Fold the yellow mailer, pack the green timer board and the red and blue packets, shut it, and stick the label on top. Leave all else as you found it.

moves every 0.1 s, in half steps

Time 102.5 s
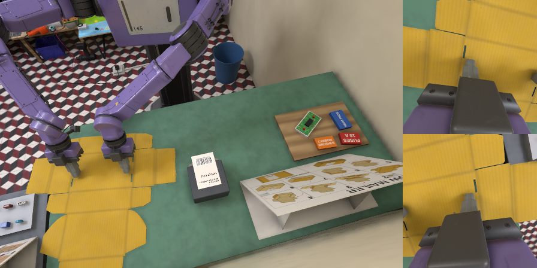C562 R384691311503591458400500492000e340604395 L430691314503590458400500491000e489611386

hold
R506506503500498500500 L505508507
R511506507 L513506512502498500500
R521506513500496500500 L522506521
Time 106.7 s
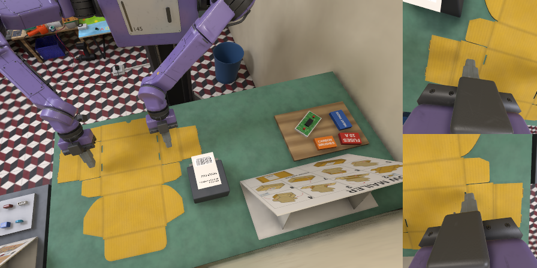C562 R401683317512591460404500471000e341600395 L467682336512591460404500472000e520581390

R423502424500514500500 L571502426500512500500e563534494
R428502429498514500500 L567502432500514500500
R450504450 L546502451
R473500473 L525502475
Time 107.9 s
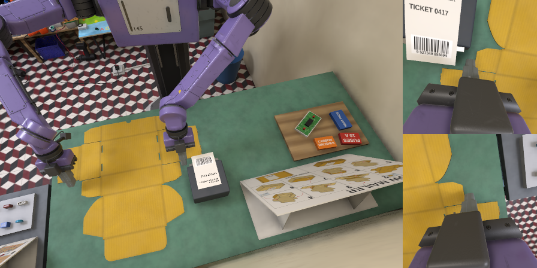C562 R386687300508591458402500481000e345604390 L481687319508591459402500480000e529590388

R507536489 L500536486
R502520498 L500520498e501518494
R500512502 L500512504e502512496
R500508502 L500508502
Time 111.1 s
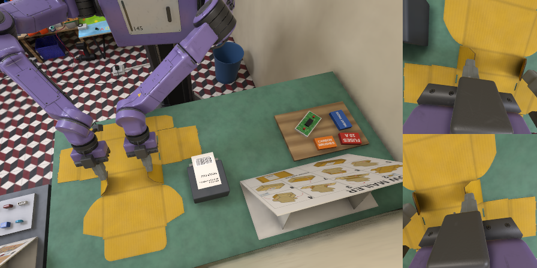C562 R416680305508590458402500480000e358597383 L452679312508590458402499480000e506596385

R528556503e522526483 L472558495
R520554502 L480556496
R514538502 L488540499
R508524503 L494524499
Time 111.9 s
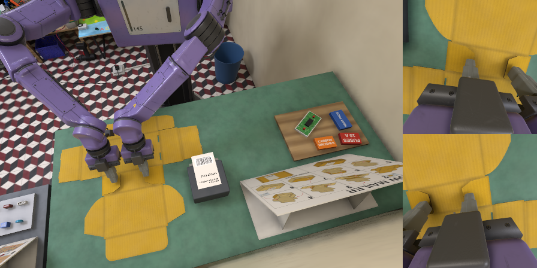C562 R420689305508591458402499480000e362600380 L448688311508591459402500480000e501602384

R474406511 L520406519
R460416527 L527416542
R440448549e429476550 L538446569
R424478565e414492562 L545476590
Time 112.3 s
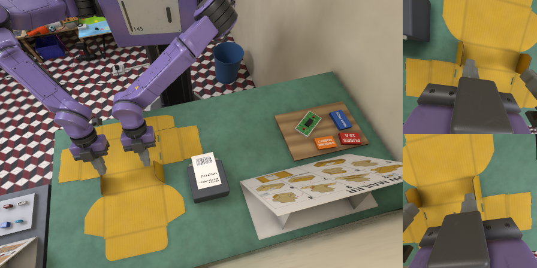C562 R414674309508590458402499480000e354593387 L453674317508590458402499481000e509589387

R414498578e404506573 L550498605
R411506582 L549506611e553440531
R413514584 L551514613e547450530
R413524582 L549524611e537458529
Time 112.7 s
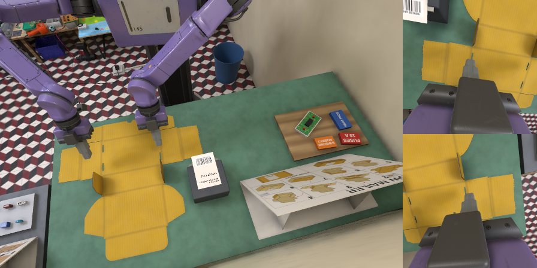C562 R398674323508590458402500480000e337595401 L461674336508590458402499481000e518578392

R416536580 L547534608e527466525
R418542581 L546540606e517472522
R420544579 L546542604e514478518
R427538574 L543540598e508484513
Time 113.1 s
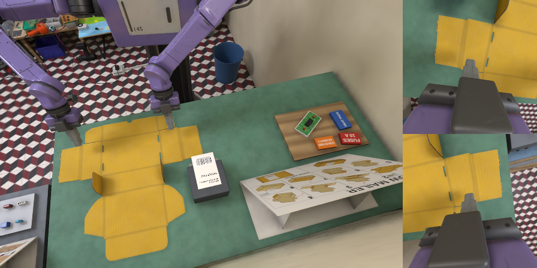C562 R383681338509590458402500480000e324606419 L469681355508590458402500481000e522572396

R449528552 L530528570
R472516529 L516514536
L507506511
hold
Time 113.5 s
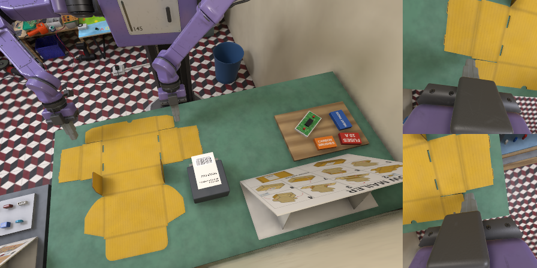C562 R377685345508590458402500480000e320614430 L473684364508590458402500481000e523571397

hold
hold
hold
R506524503 L498524502
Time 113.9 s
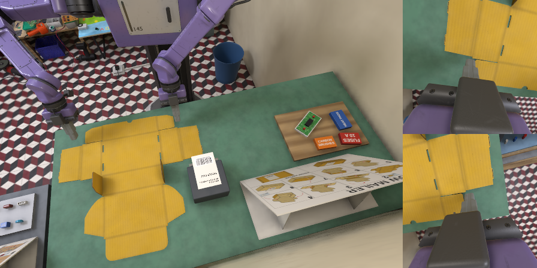C562 R377685345508591459402500480000e320614430 L473684364508591458402500480000e523571397

R514544504 L498544502
R516546504 L496546500
R512530501 L494530497
R508514501 L492514499
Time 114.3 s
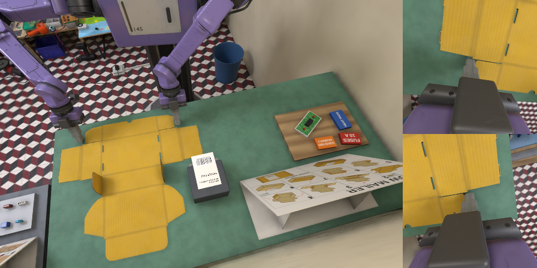C562 R379692345508591459402500480000e321612426 L473691364508591459402500480000e519575394

R508506503 L492506501
R510502503 L492502499
R512502503 L490502497
L490500497
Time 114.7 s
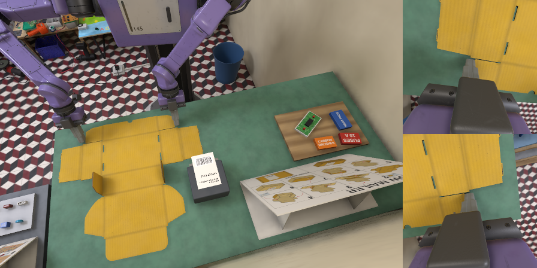C562 R380692346508591458402499480000e321611424 L472692364509591458402500480000e518576393

R508498501 L490498497
R508490501 L492490497
R508482501 L492482497
R510472503 L490470497e515488510
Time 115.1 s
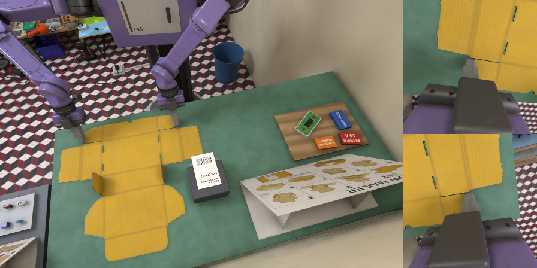C562 R380691345507591458402498481000e321611424 L471691364510591459402501480000e518575394

R513466506 L486464498
R519460506 L480460498
R526458505 L474458495
R534458506 L466458494
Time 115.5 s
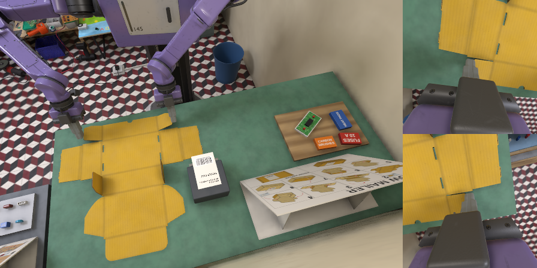C562 R382684346507591458402498480000e321611425 L469684363509591459402501480000e519571397

R541462509 L459460491
R549468510 L451466490
R555474511 L445474487e476500497
R559486511 L441484487e469508492
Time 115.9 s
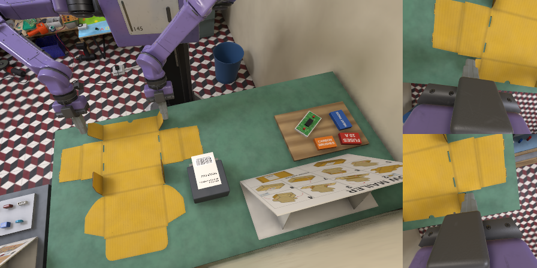C562 R390677348507591458402499480000e323606421 L461677362509591458402501480000e516569398

R561492511 L439490487e465512490
R563502514500500498500 L441498487
R561508513 L443506489
R557522513 L445518489
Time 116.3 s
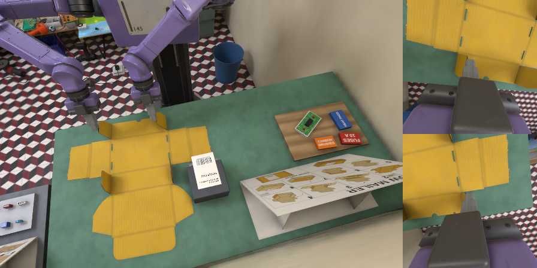C562 R399676349507591458402499481000e328599413 L452676360509591459402500480000e508572396

R553530510 L449528490
R547538508 L455538490
R541542507 L461544491e462538483
R531546508 L470548494
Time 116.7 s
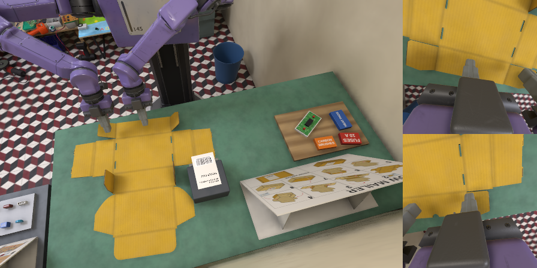C562 R409683351508591458402499481000e335596402 L442683358509591459402500480000e499577394

R522548505e522518466 L478548497
R512538503 L488538499
R506524503 L494524499
hold
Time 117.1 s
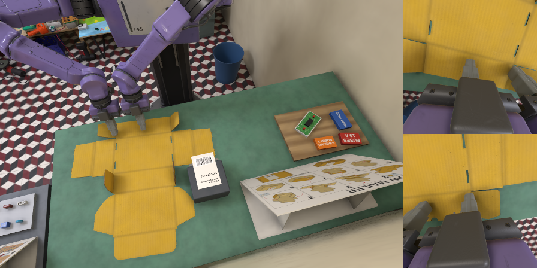C562 R412690352508591458402500481000e338599398 L439690357509591459402500480000e495583392

R500496500 L500494500
R494456499 L506454501
R487414494 L514414500e544450517
R476398483 L531400496e564446518
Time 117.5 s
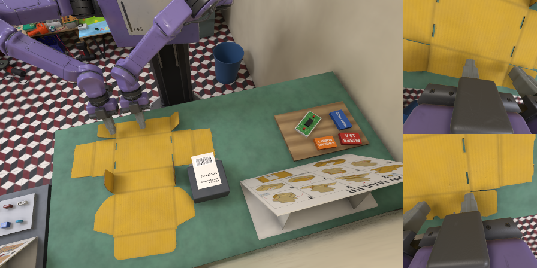C562 R411684351508591458402500481000e336596401 L440683357508591458402500480000e498578394

R462410467 L550412486
R445440439 L577442465
R428468415e477516527 L599468450e594484507
R417492407e482524518 L611492447e598498504
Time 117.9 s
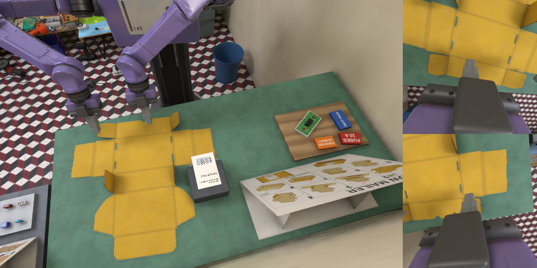C562 R402671342508591458402500480000e331595409 L452671352508590458402499481000e513572396

R410506414e484526516 L616508456e596506504
R402520428e484528516 L618522470e592510507
R397534439e484530516 L621534482e587514511
R392544445e486530514 L620544490e585518512
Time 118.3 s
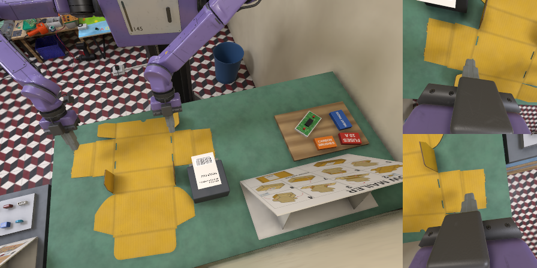C562 R385674328509591459402500480000e328600412 L474674346508591458402500481000e530574397

R392546445e491526507 L620546492e585522516
R394546445e496522502 L618546492e582526520
R403542452e498518496 L610542493e574526521
R431530467e501512494 L575530495e550520516
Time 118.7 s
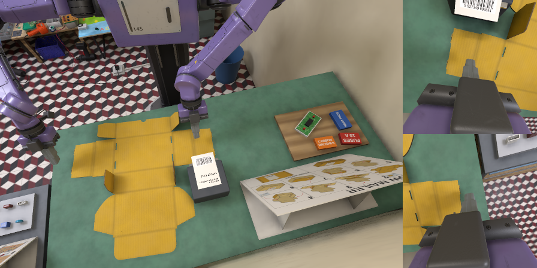C562 R366683319509591459402500480000e327605412 L495682344508591458402500481000e545578400

R464514484e500506498 L541516497
R487504494
hold
hold
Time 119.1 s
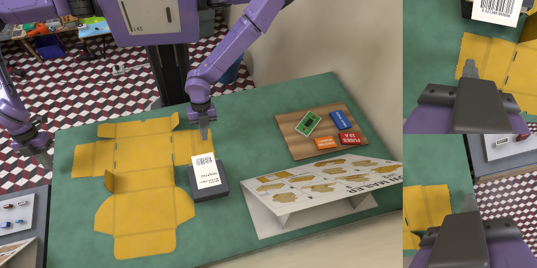C562 R361685316508591459402500480000e327606412 L500684344508591458402500480000e549580402

hold
R542494517500502500500 L493498511500502500500
R582490534500504500500 L483496520
R613484546500506500500 L479494528500504500500
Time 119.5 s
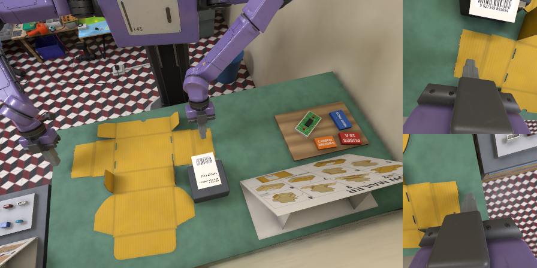C562 R370684320508591458402500482000e327604412 L498684346508591458402500481000e548579402

R617482548500506500500e519476476 L478492530500504500500
R619484549500506500500e524476469 L478492530500504500500
R617486550e531472463 L478494530500504500500
R614490554500504500500e537470458 L478494530500504500500
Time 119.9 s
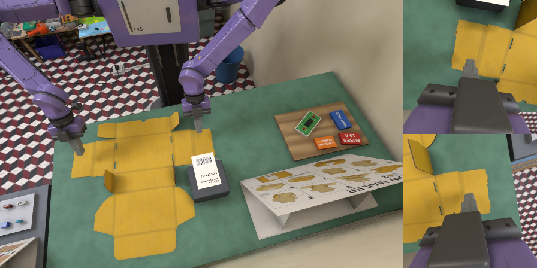C562 R391681329506591458401500485000e331600406 L494682351507591458401500484000e546577402

R610492560500504500500e539470458 L478496530
R602498573e539474462 L477494527500504500500
R593504582e536478466 L477494527
R584512587 L475494527502504500500
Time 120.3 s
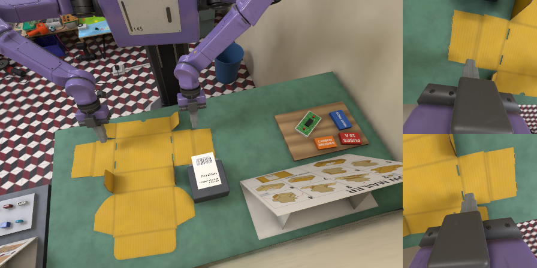C562 R409680342505590458401499487000e338594399 L490681356506590458401500486000e544575402

R574522584502500498500 L475496525
R554542567 L471496521500502500500
R533558546 L470498518
R515554526 L468500516
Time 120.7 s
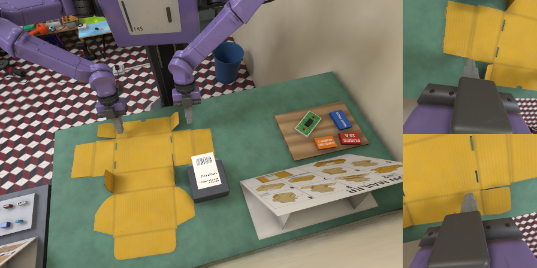C562 R419688353505591458401499487000e346594393 L485681360506591458401500487000e540573401

R505536511 L466500512
R502520502 L463500508
R500514500 L462498501e474506485
L460492497e475502489
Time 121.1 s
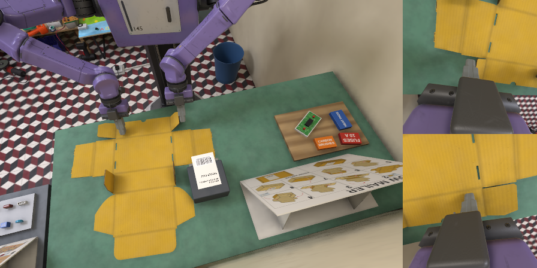C562 R419691353505590458401500487000e347596390 L478681361506591458401500487000e535573399

L461484493
L455484492
L451488492
L451494492
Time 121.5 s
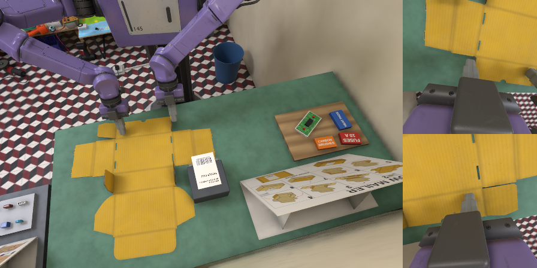C562 R419691353505590458401500487000e347596391 L470678360506591458401500487000e529572398

L455500492
L459506493e468512484
L461512493
L463518493
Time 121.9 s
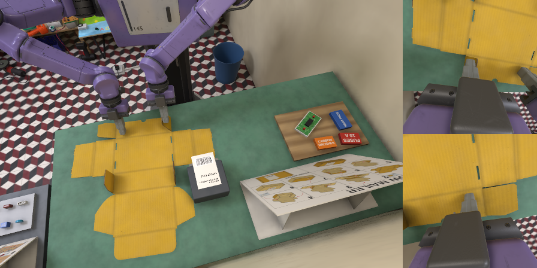C562 R419691353505591458401500487000e347596390 L462679359506591458401500487000e522574395

L465524494
L468530496
L472534497
L478538497
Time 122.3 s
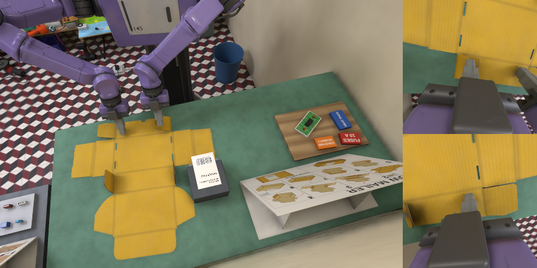C562 R419691353505591458401500487000e347596390 L457685359506591458401500487000e515577392

L484538496
L490534497e488526486
L494524497
L498516500
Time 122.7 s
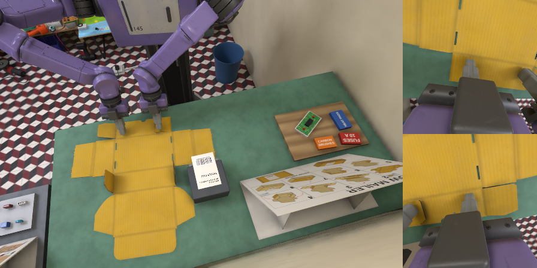C562 R419691353505590458401499487000e347596390 L455689358506590458401500487000e512581390

L500514500
hold
L500514500
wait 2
R478474497e468494528 L500512500
